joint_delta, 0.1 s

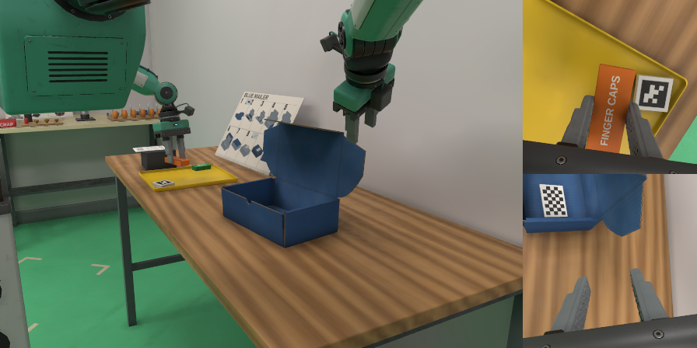R joints 107 74 -123 129 73 -37 -38, 511 -262 271, 43 43 -79, 87 4 49, 44. L joints 58 81 -89 102 89 -55 -60, 454 487 85, 4 -19 -98, -98 -20 0, 34. Torso joints 756. Base. Camera -101 -846 392, 54 81 -25, 83 -55 0

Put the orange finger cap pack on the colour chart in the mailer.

R500500500500500501500500 L500486508547445501671490 B500500500
